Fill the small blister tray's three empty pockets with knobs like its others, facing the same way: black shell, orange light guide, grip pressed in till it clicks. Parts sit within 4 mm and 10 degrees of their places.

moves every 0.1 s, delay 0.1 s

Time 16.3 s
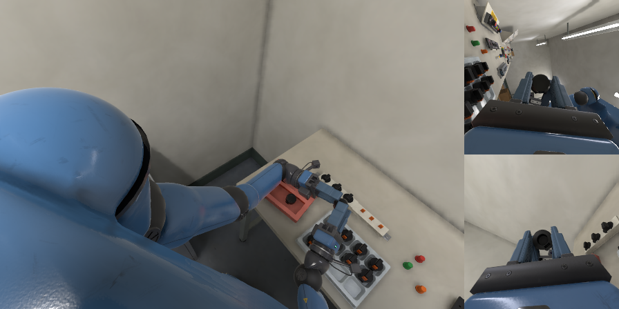C554 R585658317555469577552585497038e548654196 L584659323564468430458409503038e499640312

R499499500
hold
R500499497 L500499503
R500499491 L499500510
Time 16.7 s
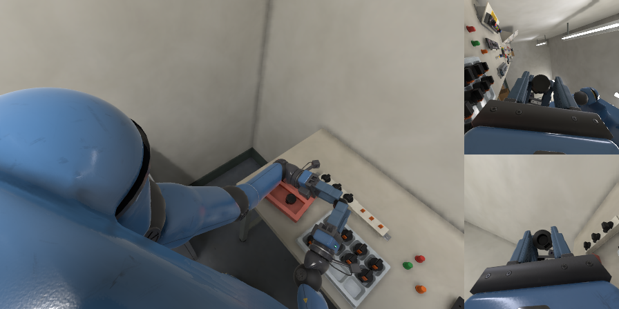C554 R585658317555468577552585497038e548654195 L584659323564468431458409503049e499640312

R500502485497501500500 L497503515504499501500
R501507481489503502500 L493508518512497504500
R500510481483505504500 L489513517519495506500
R498513484478506505500 L486516511523493507500
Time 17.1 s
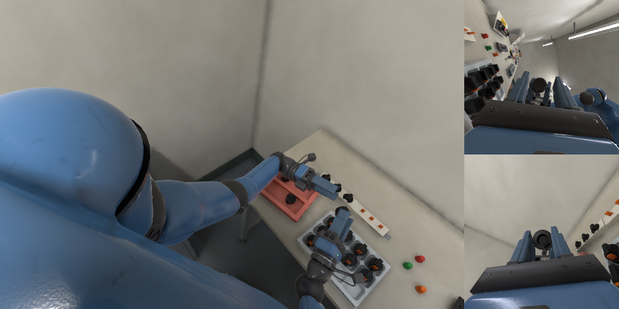C554 R585660310559479578550585486038e548653188 L581662330567479429461408491049e498638315

R497516488476506505500 L485516507525492508511
R498517490475506505500 L485516506526492508500
R498518490474506505500 L487516507525493508500
R498518490474507506500 L488515508525493508500
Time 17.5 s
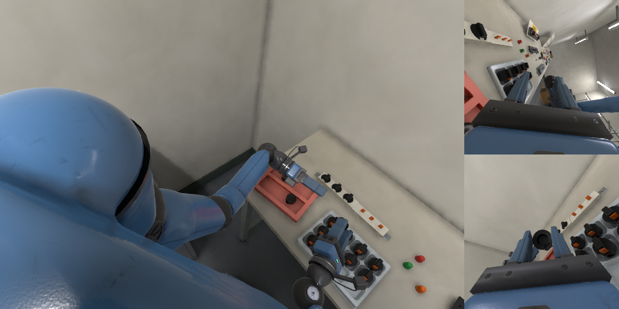C554 R584666305566511574541578452038e551651182 L575669334576514436475415453049e487646308

R498517490474507506500 L487514507525493508500
R497516489474506506500 L487514507526492508500
R497516489474506506500 L487513508526492508500
R497516488474507505500 L486513509525493508500
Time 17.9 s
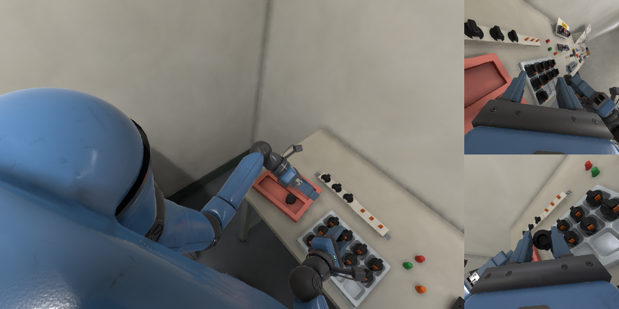C554 R583674300570544557528556422038e552652187 L570675337579545457492439421060e480651297

R497516488474507505500 L486514510525493509500
R497517489475507506500 L486515510525493509500
R498517489476506506500 L486516509525493508500
R498516490478506505500 L488517508523493507500
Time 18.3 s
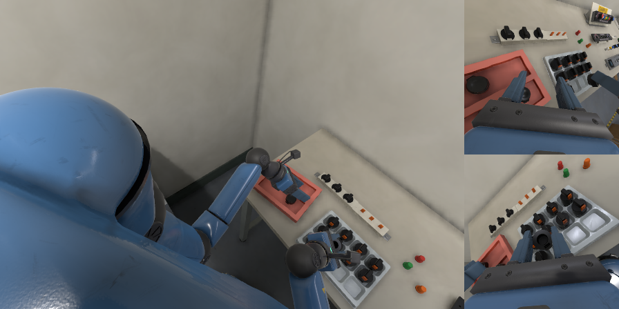C554 R581681295570566528516524404038e550654199 L563682342574566487507473404060e473654287

R498514492483505504500 L491517506518494505500
R499512495488503502500 L494516504513496504500
R500510497493502501500 L497514503508498503500
R500508499 L499510501
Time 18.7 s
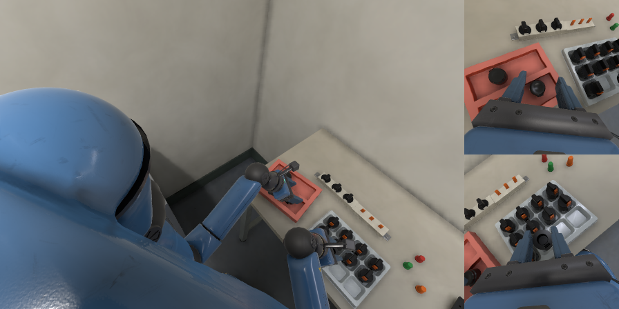C554 R581687292567574507510501400038e549655209 L560689344569571510516499401060e468655278

R500506500 L499506500
hold
hold
hold
hold
